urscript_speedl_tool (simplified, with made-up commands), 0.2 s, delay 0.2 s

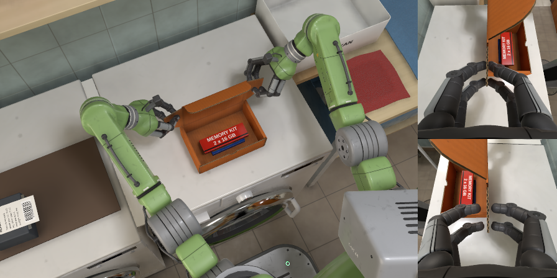R 132 1130 614, -62 74 -25, -42 -5 91, 16, tips 18 -18 131, 18 14 130, -18 14 130, -18 -14 131. L -102 1118 506, 60 74 31, 42 5 -91, 0, tips 18 6 146, 18 -7 146, -18 -7 146, -18 7 146. Base. Camera 1274, 0 93 37, 100 0 0

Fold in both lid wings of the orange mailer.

right: speedl(in_tool([0.000, -0.001, 0.001, -0.11, -0.01, 0.13]), a=5)
right: rq_move(249)
right: set_thumb([0.000, 0.012, 0.000])
right: set_index([0.000, -0.014, 0.000])
right: set_middle([0.000, -0.014, 0.000])
right: set_ring([0.000, 0.014, 0.000])
left: speedl(in_tool([-0.001, 0.006, 0.000, 0.08, -0.01, -0.10]), a=5)
left: rq_move(255)
left: set_thumb([0.000, 0.000, 0.000])
left: set_index([0.000, 0.000, 0.000])
left: set_middle([0.000, 0.000, 0.000])
left: set_ring([0.000, 0.000, 0.000])
set_base([0.000, 0.000, 0.00])
